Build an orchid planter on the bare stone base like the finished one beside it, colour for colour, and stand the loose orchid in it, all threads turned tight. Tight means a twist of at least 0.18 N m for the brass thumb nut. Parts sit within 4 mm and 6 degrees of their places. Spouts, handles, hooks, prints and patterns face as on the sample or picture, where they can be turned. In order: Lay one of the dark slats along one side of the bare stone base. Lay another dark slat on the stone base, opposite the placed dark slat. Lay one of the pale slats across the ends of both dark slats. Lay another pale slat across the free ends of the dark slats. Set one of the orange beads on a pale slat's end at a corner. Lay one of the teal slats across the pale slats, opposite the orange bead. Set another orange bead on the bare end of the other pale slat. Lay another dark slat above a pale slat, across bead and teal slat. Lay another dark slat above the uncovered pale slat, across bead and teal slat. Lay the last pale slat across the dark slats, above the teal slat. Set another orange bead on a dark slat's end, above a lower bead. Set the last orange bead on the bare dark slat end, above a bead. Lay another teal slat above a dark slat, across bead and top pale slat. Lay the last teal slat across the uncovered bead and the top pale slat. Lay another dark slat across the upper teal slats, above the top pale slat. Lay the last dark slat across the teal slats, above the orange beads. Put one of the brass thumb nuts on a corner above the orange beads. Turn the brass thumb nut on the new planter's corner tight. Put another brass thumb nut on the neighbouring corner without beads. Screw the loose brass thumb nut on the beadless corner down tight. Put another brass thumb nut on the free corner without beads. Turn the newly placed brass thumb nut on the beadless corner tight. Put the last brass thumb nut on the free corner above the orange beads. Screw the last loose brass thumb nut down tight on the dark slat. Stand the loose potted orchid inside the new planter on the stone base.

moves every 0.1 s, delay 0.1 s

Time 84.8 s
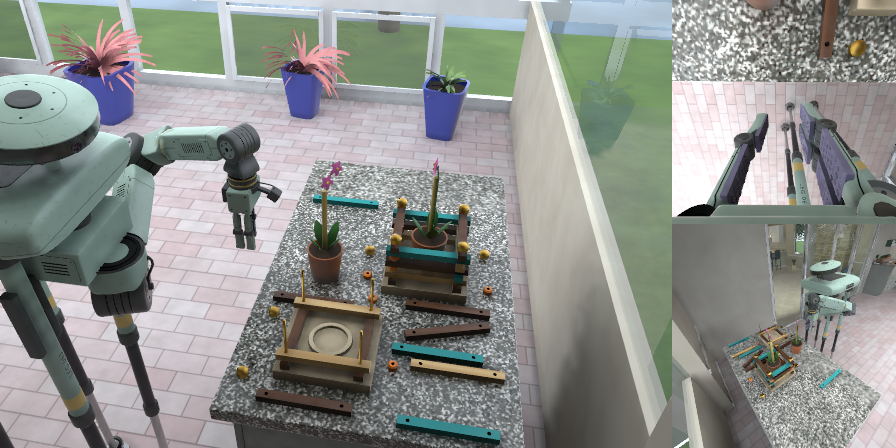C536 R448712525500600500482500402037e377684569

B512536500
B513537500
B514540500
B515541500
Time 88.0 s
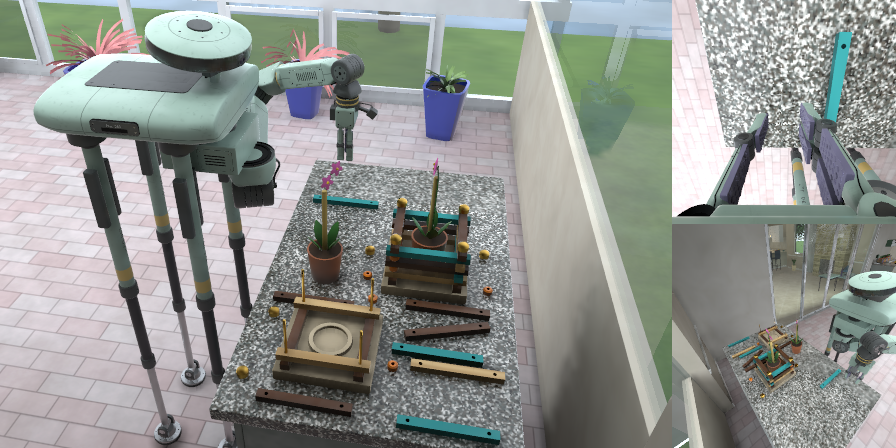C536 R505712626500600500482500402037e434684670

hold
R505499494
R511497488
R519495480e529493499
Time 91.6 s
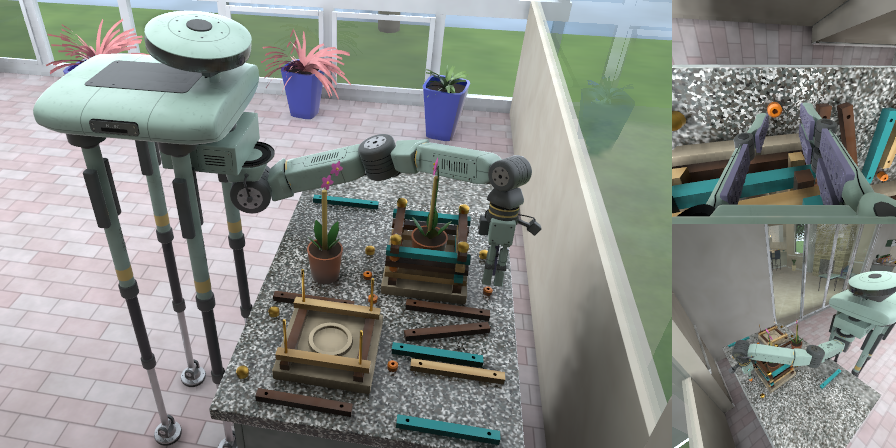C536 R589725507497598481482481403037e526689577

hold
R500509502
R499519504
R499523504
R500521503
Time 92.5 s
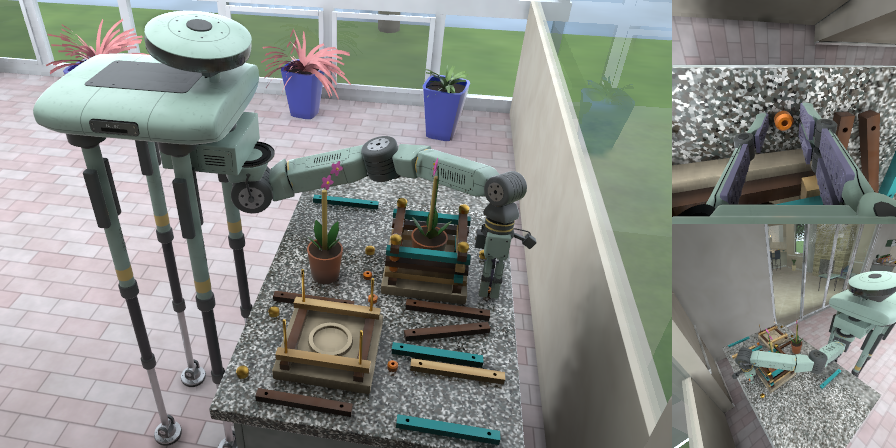C536 R589737509497598481482481403037e528694583

hold
R499500500500500500463
hold
R500500500
hold
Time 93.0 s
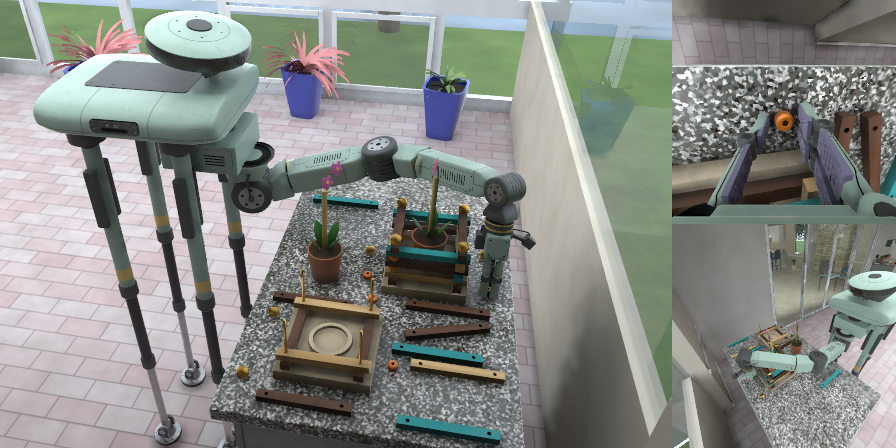C536 R589737509497598481482481403033e528694583

hold
hold
hold
hold
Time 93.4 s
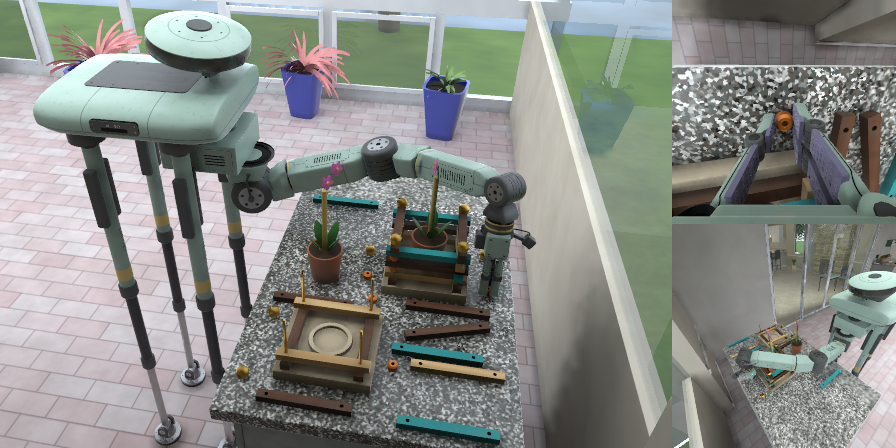C536 R589737509497598481482481403020e528694583

R500499500
R500492500
R500483500
R500471503
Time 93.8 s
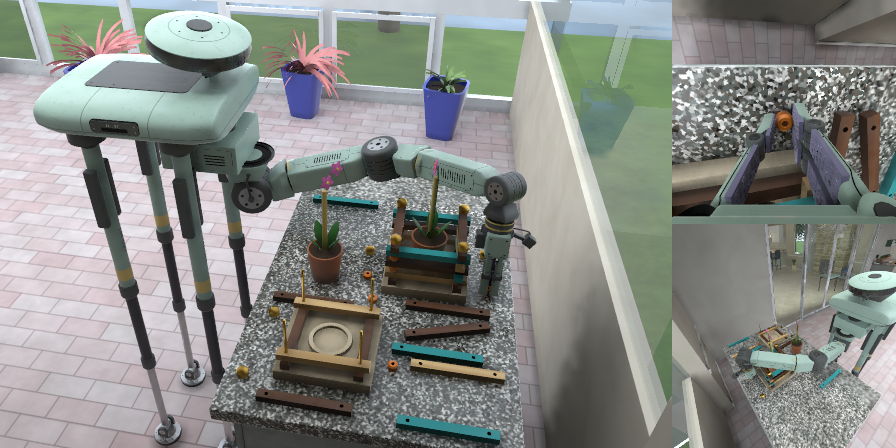C536 R589735509497598481482481403019e528693583

R500462507
R499456515501499500500
R498453522502498501500
R495454529505497500500
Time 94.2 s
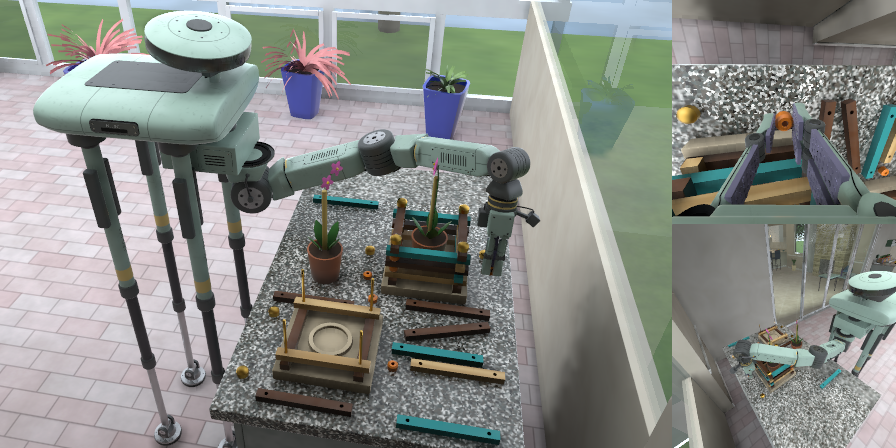C536 R589720512497598481483481403019e525687580

R491458533509497499500
R485463538512498499500
R478469540513499499500
R472477541509500499500
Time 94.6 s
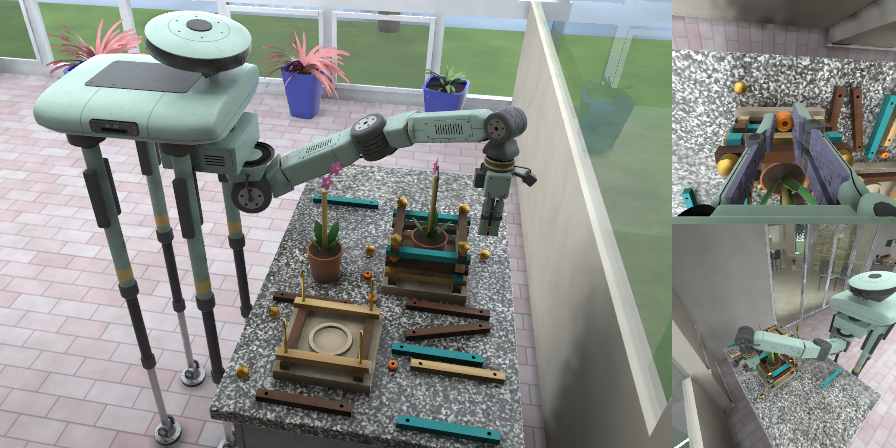C536 R585702526499600492486492401019e521676582

R468484540
R463491541
R460496539
R458500536500501501500e478497553
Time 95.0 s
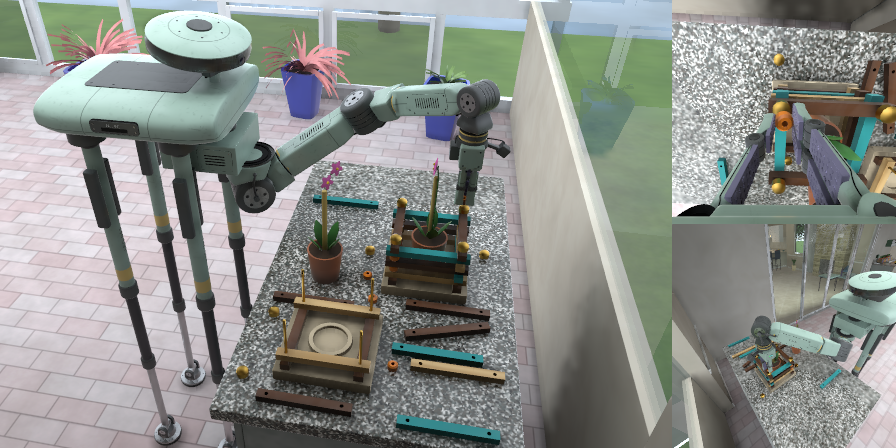C536 R572694544501600500486500401019e514668604

R457502534e483509550
R456504534e482512548
R456504534500501502500
R455505533
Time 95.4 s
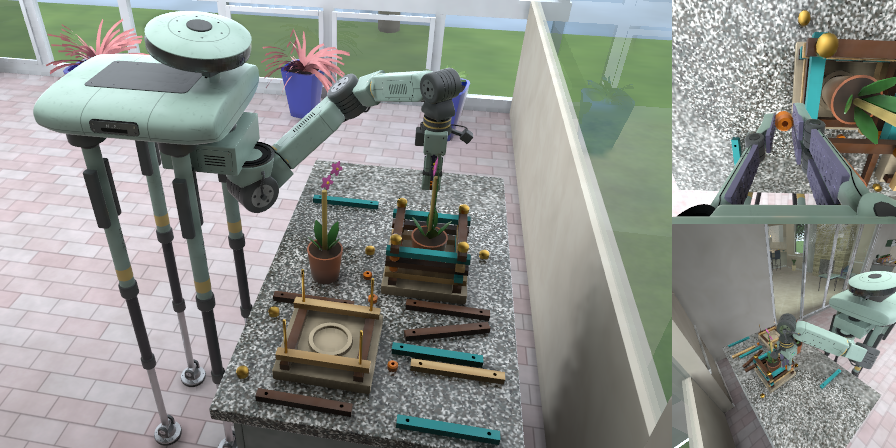C536 R555694560501600500485500401019e506670627

R455505532
R454505533500501501500
R454505533e462507536
R454505533e460507533
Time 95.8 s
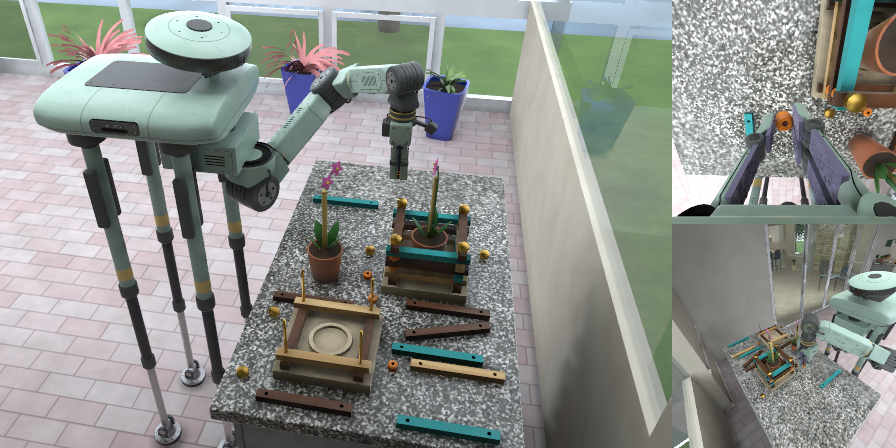C536 R536696574501600500484500401019e493672645

R454505533500501502500
R455504532
R456503531500501501500e458513525
R461502528500501501500e458510520
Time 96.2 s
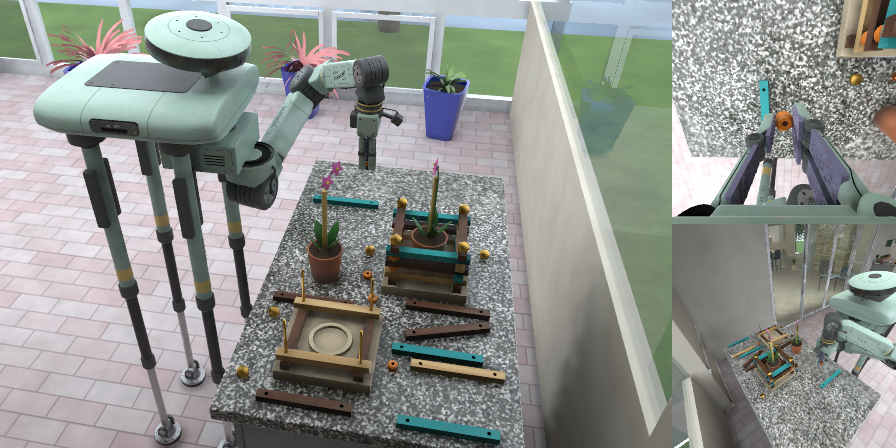C536 R517698589501600500483500401019e476677659

R467501524e460506515
R476500517e469503509
R484500511e475499505
R492500506e485498502
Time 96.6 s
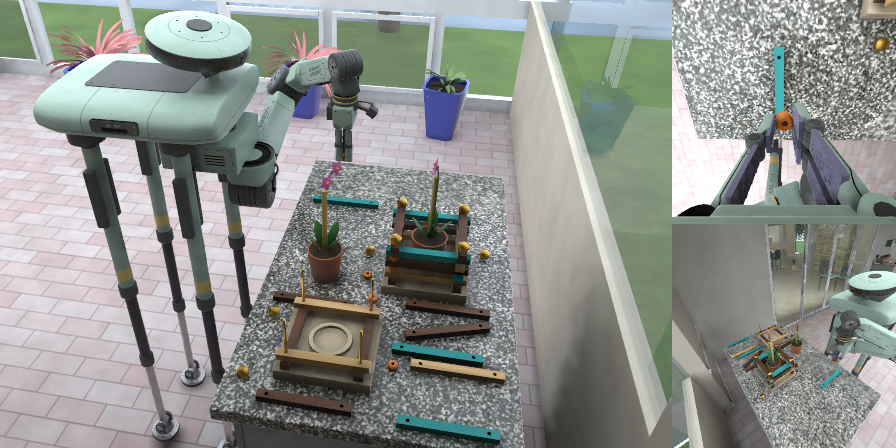C536 R503698600501600500482500402019e460680667

R498500502e494498500
hold
hold
hold
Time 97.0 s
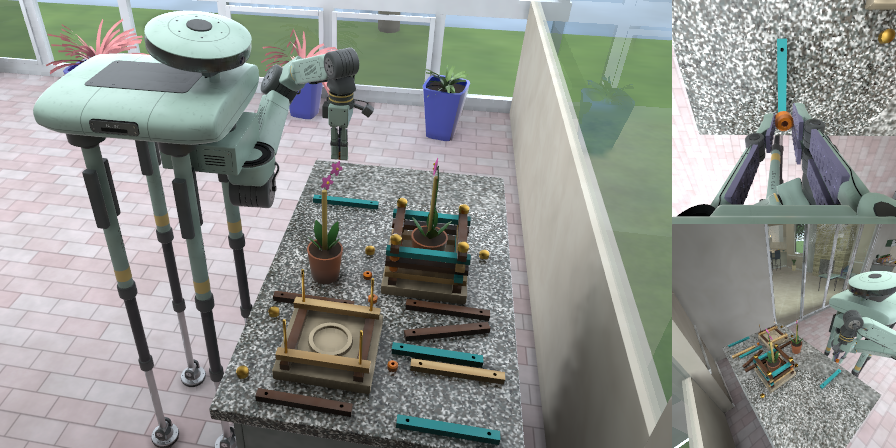C536 R501698601500600500482500402019e456679667

B499498500
B497494500
B495490500
B493485500
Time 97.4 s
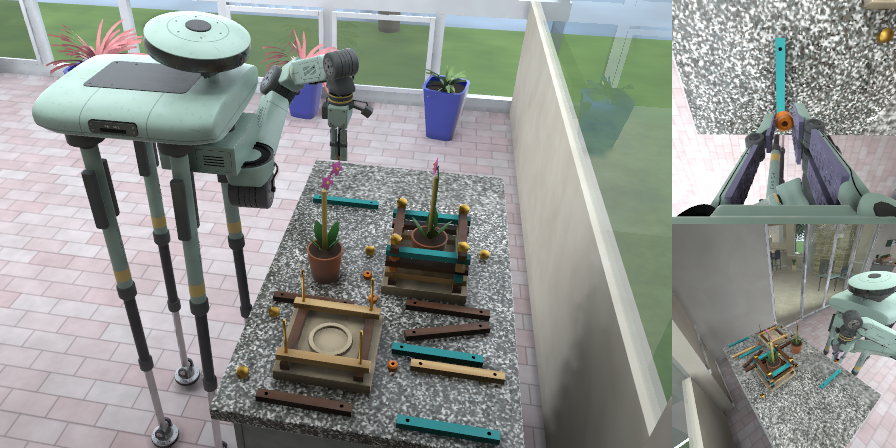C536 R500698600500600500482500402019e455679666

B492481500
B490478500
B488475500
B487471500
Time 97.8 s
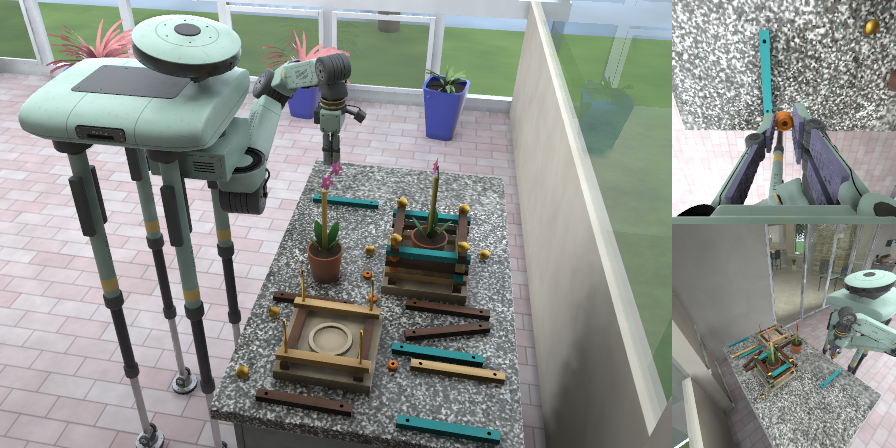C536 R495698592500600500482500402019e451679659

B485467501
B484465501
B483463500
B482461500
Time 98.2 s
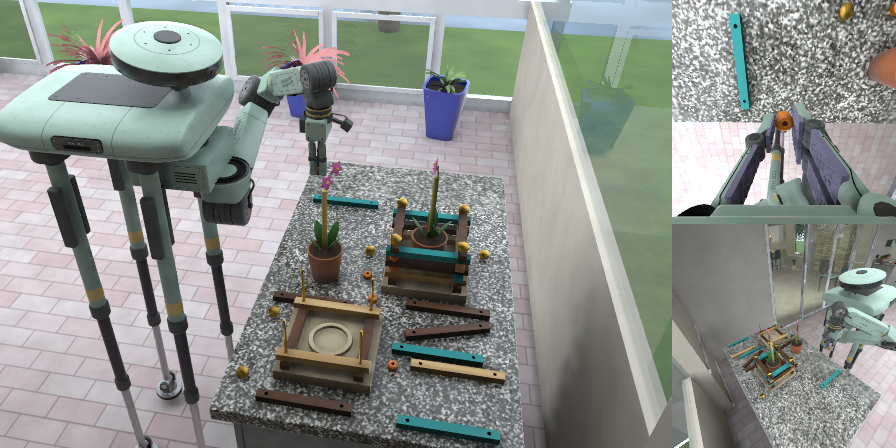C536 R486698579500600500482500402019e442679647

B481459500
B480457500
B480456500
B481456501
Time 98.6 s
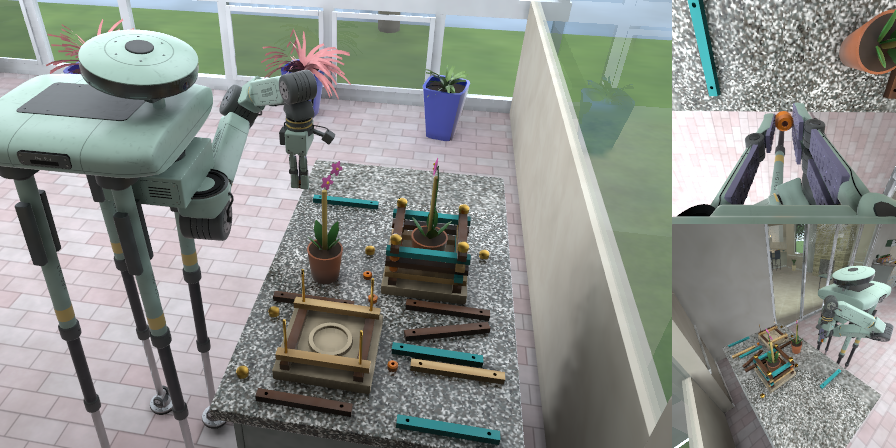C536 R475698563500600500482500402019e431679631

B480455501
B479455500
B480457500
B481457500
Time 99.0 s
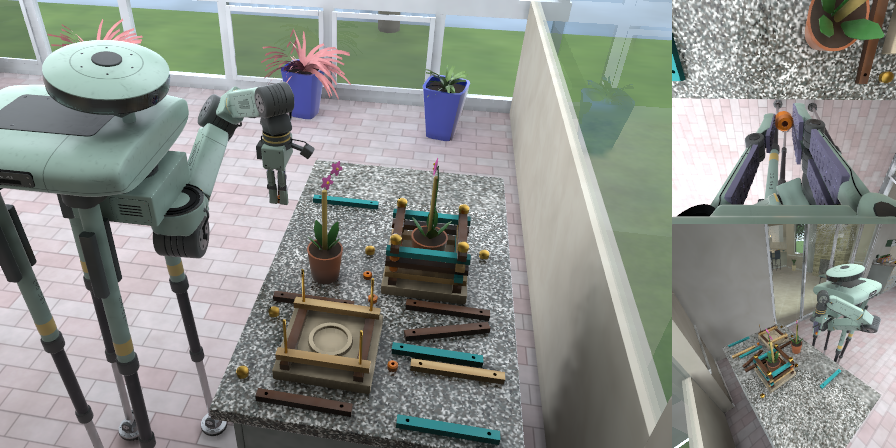C536 R463698546500600500482500402019e419679614

B482460500
B482461500
B483463501
B484465501
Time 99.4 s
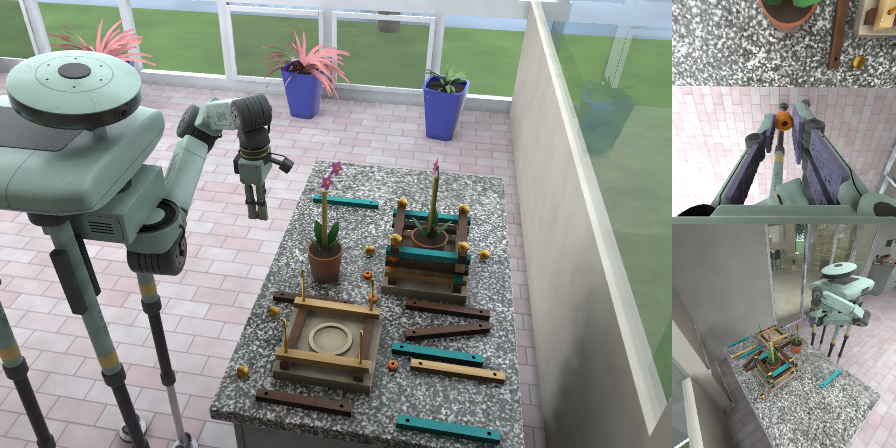C536 R452698530500600500482500402019e408679597

B485469500
B487472500
B489475500
B490478500
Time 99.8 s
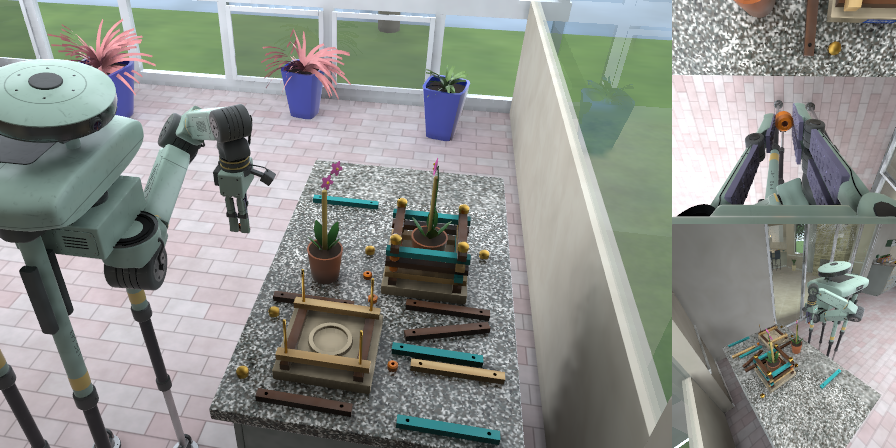C536 R444698518500600500482500402019e399679585

B492482500
B494487500
B496491500
B498495500
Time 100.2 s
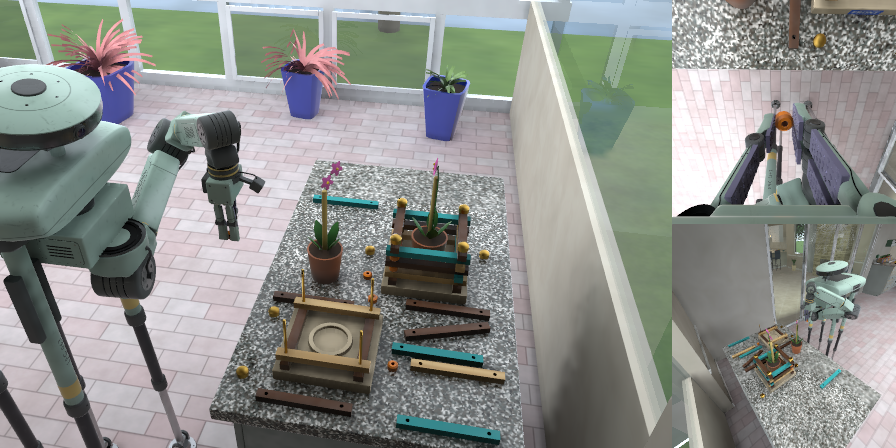C536 R440698511500600500482500402019e394679577

hold
hold
hold
hold
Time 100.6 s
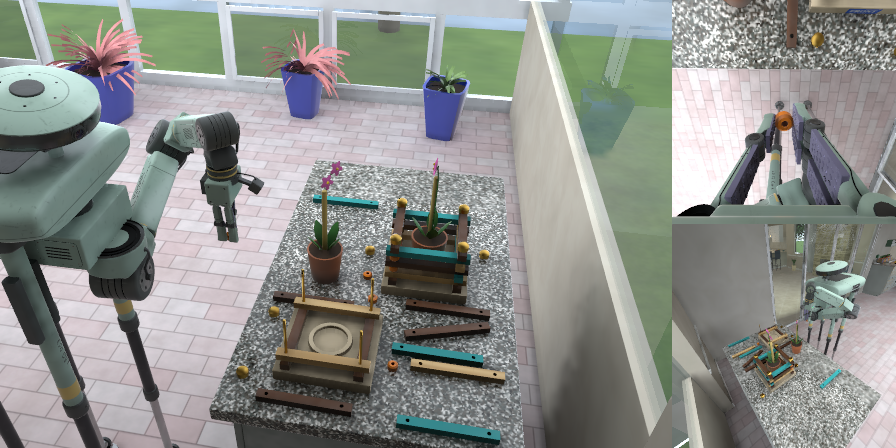C536 R439698511500600500482500402019e394679576

hold
R503500494e512502499
R508501486e521500496
R513501477e534499492
R516500469e541496487
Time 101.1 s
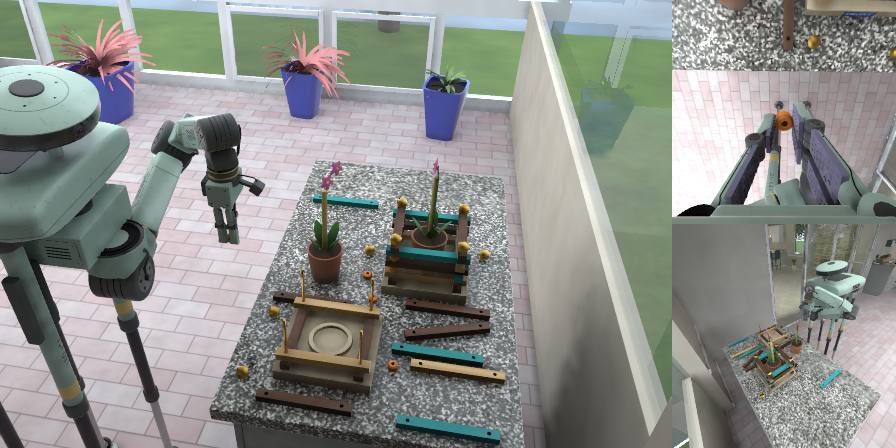C536 R440698509500600500482500402019e398679575

R520500462e544492481
R522501458e538485476
R524500455
R524499455
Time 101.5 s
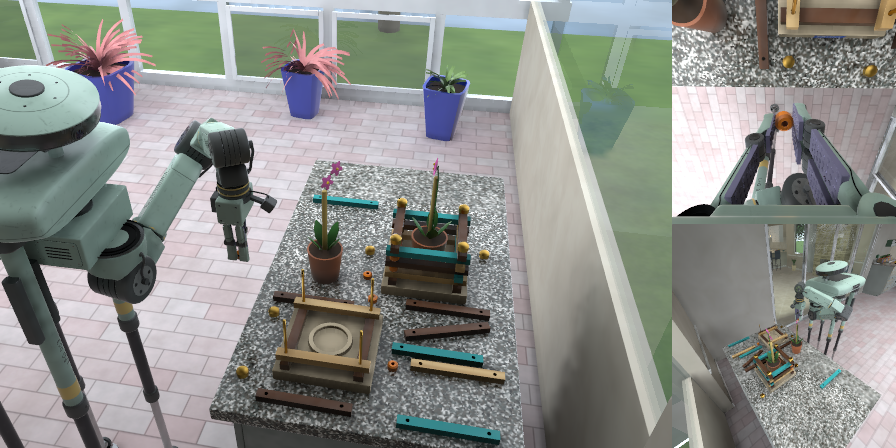C536 R448698492499600501482501402019e416675567

R525499454499501499500
R525499454e540495465
R524499455e543502464
R524499455e544506461
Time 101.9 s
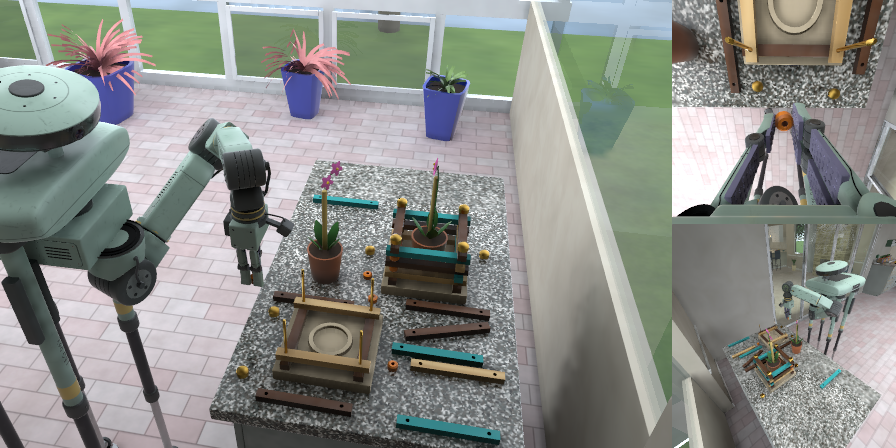C536 R458698472499600501482501402019e430668552

R521499461e533504465
R519500465
R515500474
R510499482
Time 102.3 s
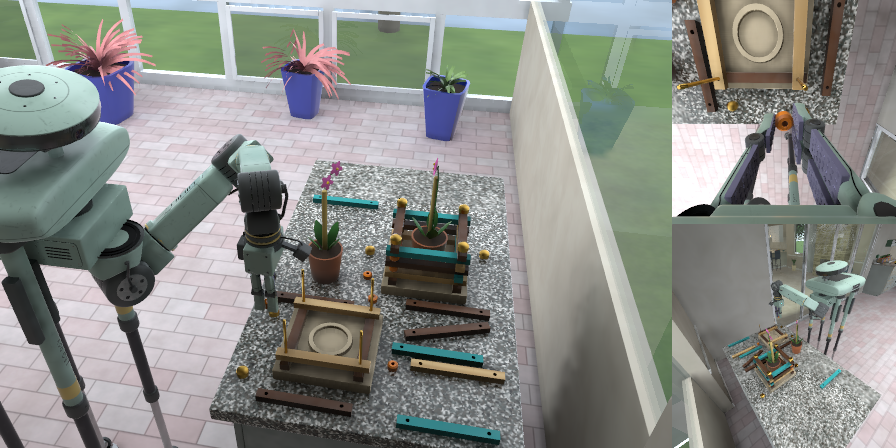C536 R467698455499600501482500402019e444669535

R505499492
R502500496
hold
hold
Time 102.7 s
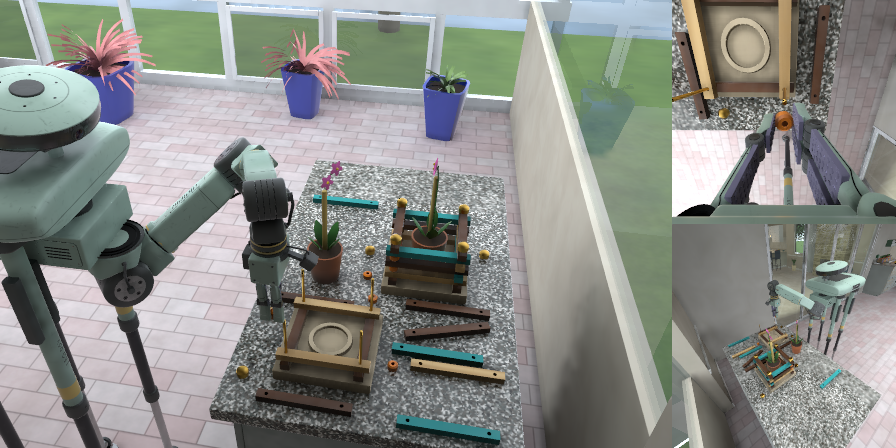C536 R469698449500600500482500402019e446668531

hold
R506500500495500501500
R511500500490500502500
R511500501490500502500
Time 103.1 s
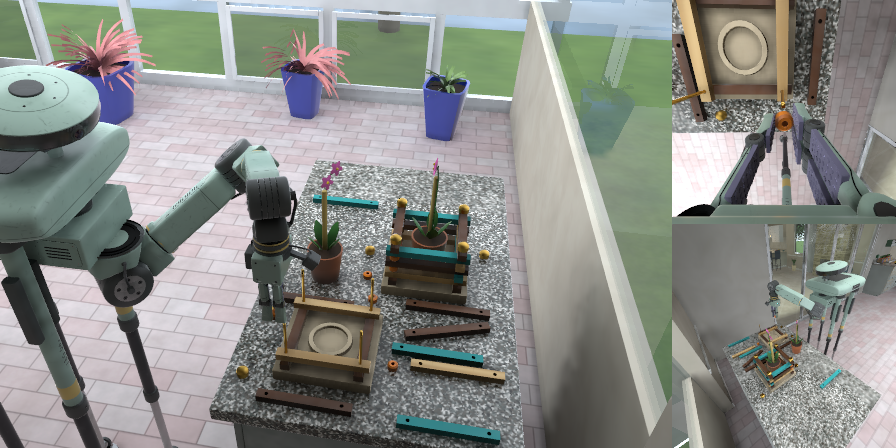C536 R471698449499600495482495402019e446669531

R508501500493500502500
R503503499
R501506500499500500500
R500507500
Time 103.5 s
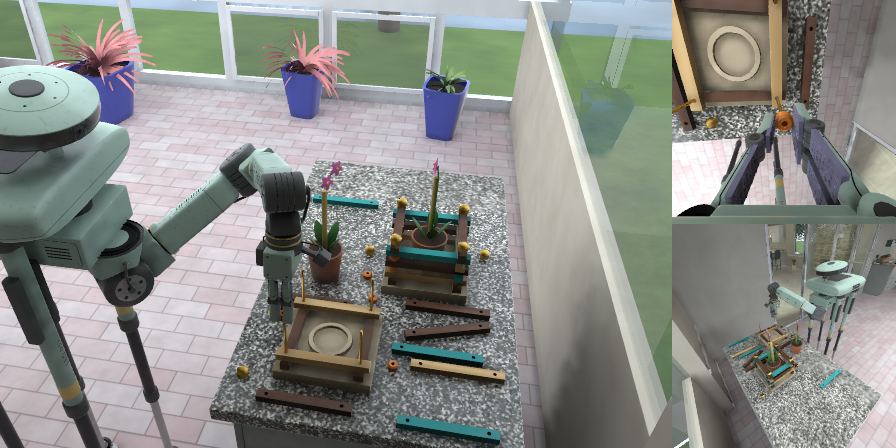C536 R474699449496599487482486403019e448674535

R500507500
R500506500
R500505500
R500504500
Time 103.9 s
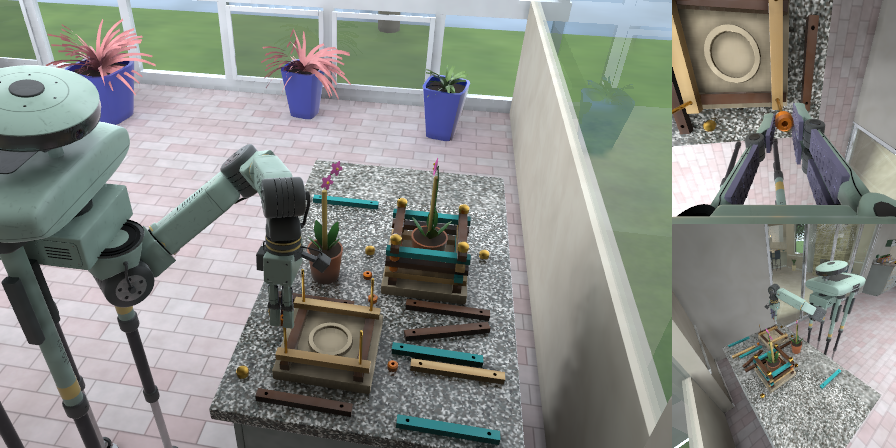C536 R474701449497599487482486403019e448675536

R500503500
hold
hold
hold
R500503500503500500500
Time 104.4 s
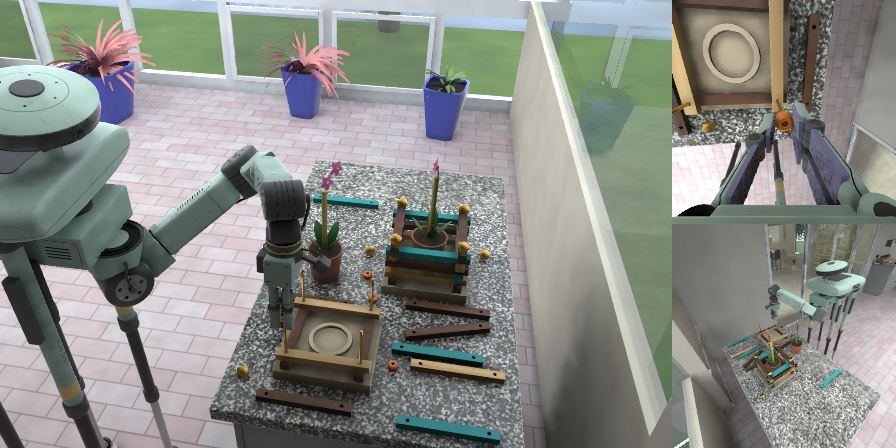C536 R474703449497599487482486403019e448676536

R500508499505500499500
R500515499506500498500
R500520499506500498500
R500524499506500499500
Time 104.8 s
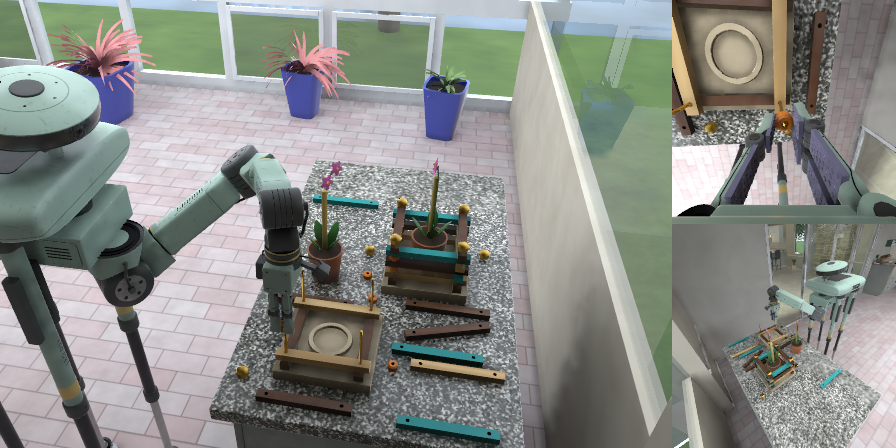C536 R474705449498600491482491402019e448675535

R500526499506500499500
R499527500
R500524500
R500517500
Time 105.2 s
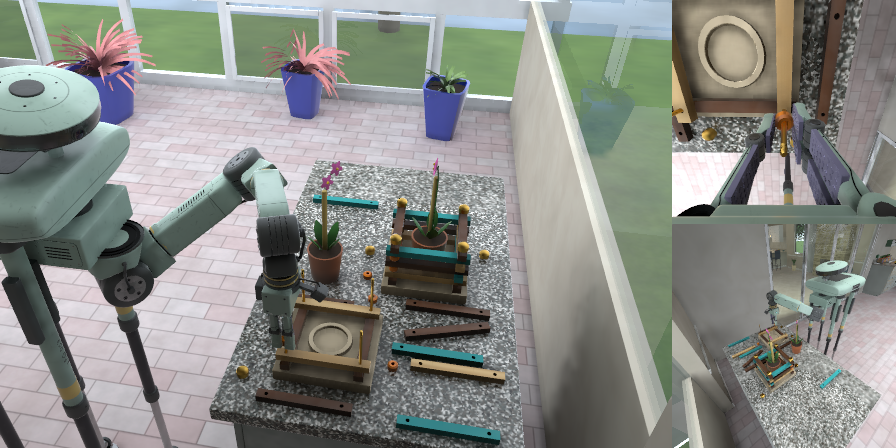C536 R474717449500600500482500402019e450676533

R500509500
hold
R500501500
R500501500
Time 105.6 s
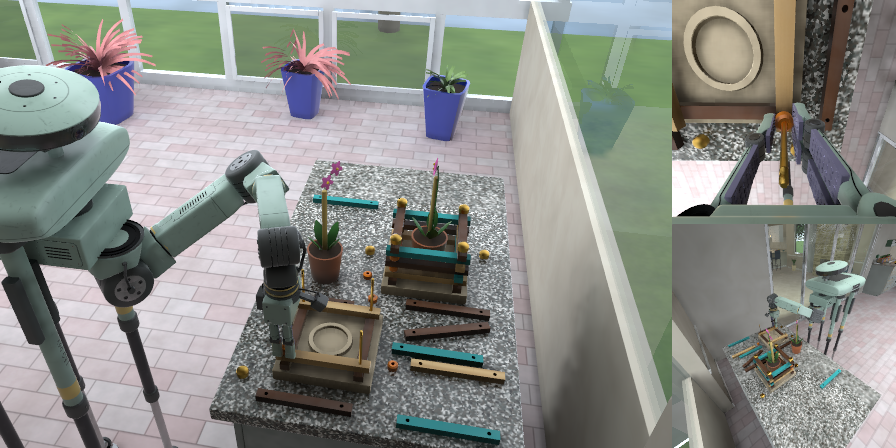C536 R474722449500600500482500402019e451678534

hold
R500501500500500500515
hold
hold
hold
